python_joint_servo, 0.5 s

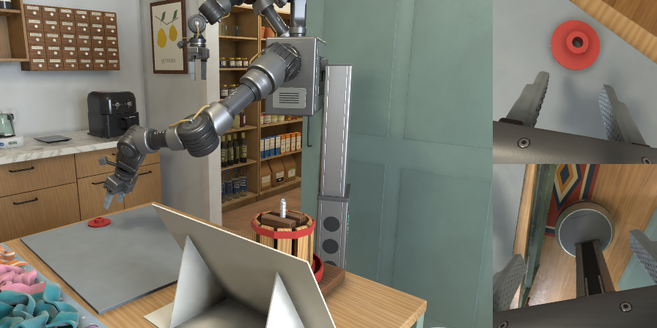R joints 148 -5 -132 101 -31 49 -160, 449 -12 521, 0 0 -100, 0 -100 0, 110. L joints 35 48 -41 76 -49 -25 75, 608 419 104, 50 -14 -85, -18 -98 6, 54. Torso joints 909. Base. Camera -219 1647 563, 26 -94 -22, -96 -27 0
right.servo_j([2.589, -0.095, -2.307, 1.756, -0.537, 0.862, -2.784])
right.gripper.move(0.110)
left.servo_j([0.617, 0.830, -0.710, 1.328, -0.863, -0.442, 1.303])
left.gripper.move(0.054)
torso.move(0.909)
base.move(0.000, 0.000, 0.000)

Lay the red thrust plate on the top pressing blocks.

right.servo_j([2.603, -0.125, -2.273, 1.750, -0.543, 0.872, -2.747])
left.servo_j([0.694, 0.734, -0.766, 1.095, -0.730, -0.350, 1.051])
